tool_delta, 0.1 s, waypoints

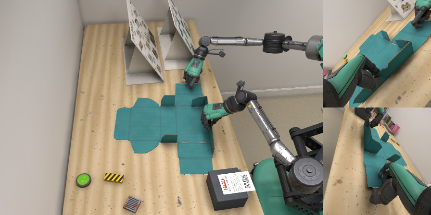R 178 995 1082, -5 99 -10, -45 -11 -89, 25, tips 17 19 106, 16 74 108, 6 44 74, -10 40 66, -21 39 60. L 216 943 800, -4 100 1, 97 4 -22, 0, tips 14 -35 123, 21 -48 125, 5 -47 124, -12 -47 122, -27 -49 109. Base. Camera 1001, 1 73 68, 100 -2 0

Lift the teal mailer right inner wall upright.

R505514485500500500485t504504497i500500500m500500500r500500501l500500500 L504501507498500501500t500475489i497524486m500502500r500500500l500500500 B500500500
